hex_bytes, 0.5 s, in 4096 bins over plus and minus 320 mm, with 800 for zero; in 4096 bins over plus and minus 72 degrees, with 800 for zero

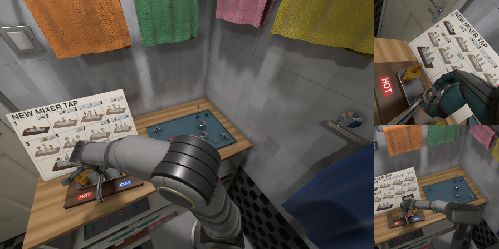R -342 518 299, 1 100 -1, -66 2 75, 34, tips 13 15 104, 20 62 105, 5 62 105. Base. Camera 623, 0 69 72, 100 0 0

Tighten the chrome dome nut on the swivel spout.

7FB8057FF8057F133293D8017FD806800800800800800800800800800
